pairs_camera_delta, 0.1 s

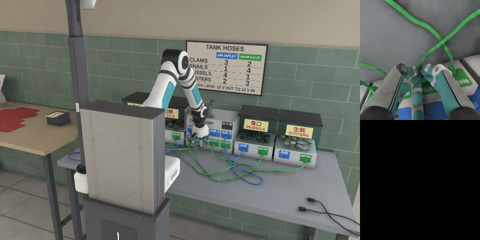R 126 142 1684, 10 78 62, 2 -63 78, 11, tips 0 -12 146, 13 -2 145, 12 9 145, -12 7 145, -3 -2 141. Base. Camera 751, 2 -94 -34

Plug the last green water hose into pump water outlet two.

position x=+2 y=-3 z=+2 rotation rx=+0.6 ry=+0.1 rz=-0.4 grip=-11 thumb thumb_x=+0 thumb_y=+6 thumb_z=-3 index index_x=-10 index_y=+1 index_z=-5 middle middle_x=-9 middle_y=-5 middle_z=-5 ring ring_x=+10 ring_y=-4 ring_z=-5 little little_x=+0 little_y=+1 little_z=+0 | base forward=+0 left=+0 turn_left=+0.0
